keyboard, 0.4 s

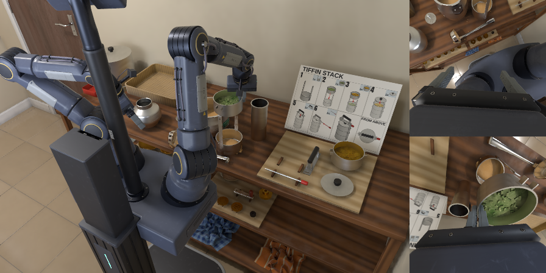R 100 751 1151, 4 94 33, -100 1 9, 4. L -297 688 976, 33 93 18, 48 0 -88, 110. Base. Camera 1012, -4 63 77, 100 7 0

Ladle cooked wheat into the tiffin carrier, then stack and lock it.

R> f51 x4
